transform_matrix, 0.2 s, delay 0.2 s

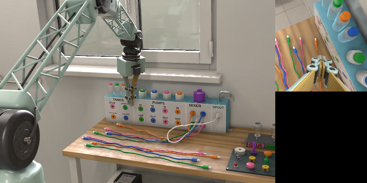R 1071 135 155, 12 13 -98, 84 -55 3, 0. Camera -576 -621 761, 88 38 -29, 38 -92 -6
matrix: 0.536 0.836 0.116 1.071 0.826 -0.548 0.130 0.135 0.173 0.026 -0.985 0.155; gripper: 0.000

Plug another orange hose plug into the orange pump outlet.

matrix: 0.387 0.912 0.137 1.066 0.906 -0.404 0.130 0.169 0.174 0.074 -0.982 0.112; gripper: 0.040
